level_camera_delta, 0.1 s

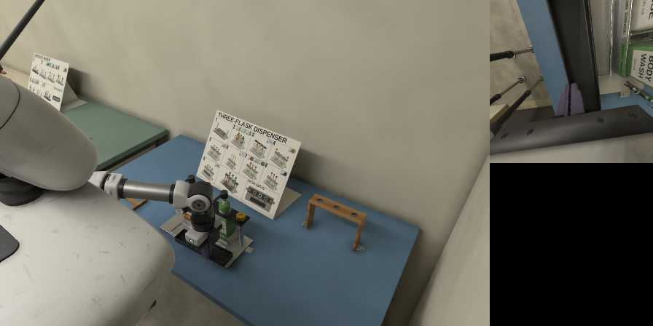R -125 789 682, 0 100 -1, 54 1 84, 2. Base. Camera 852, -1 56 83, 100 1 0

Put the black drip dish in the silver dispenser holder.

R463504532501506501498 B500500500
